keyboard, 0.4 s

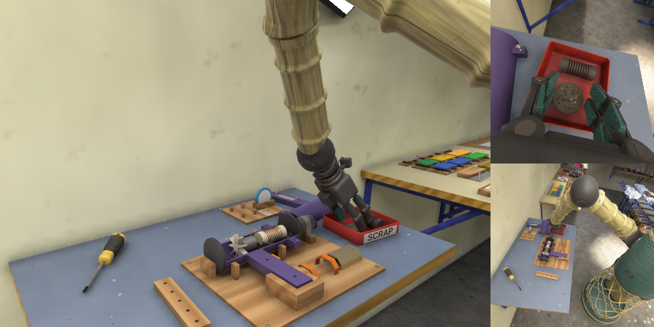R 285 371 904, 53 79 31, 50 1 -87, 58. Base. Camera 411, 0 25 97, 100 -1 0

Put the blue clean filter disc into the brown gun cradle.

> a5 f8 s3
